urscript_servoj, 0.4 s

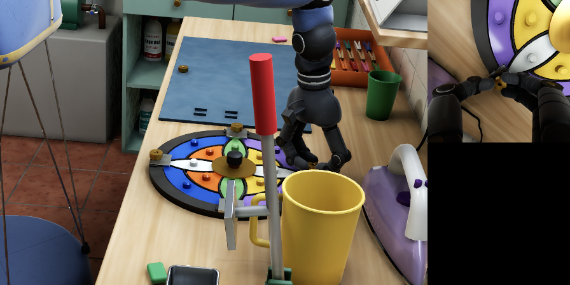R joints 102 46 -108 88 -74 4 -12, 882 -377 866, 13 2 -99, -80 60 -9, 11, tips 0 -19 159, 15 14 158, -15 15 160. Torso joints 612. Base. Camera 869 -1579 1522, -14 88 -46, 98 19 7
servoj([1.7719, 0.8038, -1.8872, 1.5306, -1.2951, 0.0659, -0.2022])
rq_move(237)
set_thumb([0.000, -0.019, 0.159])
set_index([0.015, 0.014, 0.158])
set_middle([-0.015, 0.015, 0.160])
set_torso([0.612])
set_base([0.000, 0.000, 0.0000])

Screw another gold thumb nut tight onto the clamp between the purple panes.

servoj([1.7181, 0.8175, -1.8003, 1.5275, -1.3434, 0.0300, 0.5881])
rq_move(255)
set_thumb([0.000, -0.010, 0.154])
set_index([0.015, 0.010, 0.157])
set_middle([-0.015, 0.010, 0.157])
set_base([0.000, 0.000, -0.0001])
